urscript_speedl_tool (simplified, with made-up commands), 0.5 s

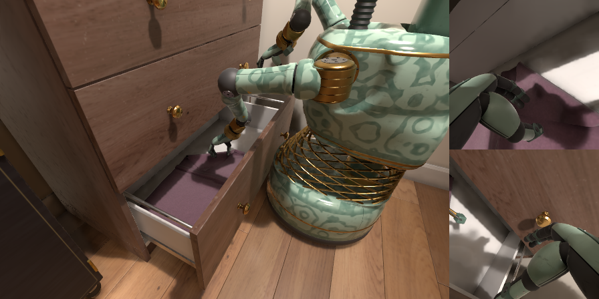R 169 253 781, 21 96 17, -78 6 62, 81, tips 13 -10 103, 18 89 104, 3 90 105. L -14 547 688, 9 99 8, 100 -9 -1, 37, tips 13 -15 104, 18 -64 105, 4 -64 105. Camera 705, 0 61 79, 100 0 0

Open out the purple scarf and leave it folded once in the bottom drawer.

right: speedl(in_tool([0.000, 0.000, 0.000, 0.00, 0.00, 0.00]), a=5)
right: rq_move(0)
right: set_thumb([0.000, 0.000, 0.000])
right: set_index([0.000, 0.000, 0.000])
right: set_middle([0.000, 0.000, 0.000])
left: speedl(in_tool([-0.046, -0.059, -0.001, 0.08, -0.14, 0.95]), a=5)
left: rq_move(139)
left: set_thumb([0.000, 0.000, 0.000])
left: set_index([0.000, 0.000, 0.000])
left: set_middle([0.000, 0.000, 0.000])
